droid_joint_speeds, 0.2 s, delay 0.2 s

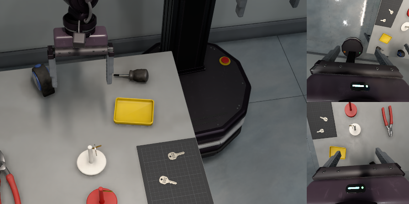R joints -5 93 0 107 -68 -10 111, 466 -482 180, 34 -10 -94, -11 -99 7, 110. L joints 130 -14 -118 61 -78 52 161, 504 -92 361, 0 0 -100, 0 -100 0, 110. Torso joints 810. Camera 1167 -551 1097, -54 19 -82, 26 96 4

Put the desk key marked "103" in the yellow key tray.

[0.16, -0.73, 0.04, 0.00, 0.22, -1.01, -0.06, 0.00, 0.01, 0.00, -0.01, -0.01, -0.01, 0.02, -0.01, 0.00, -0.006]
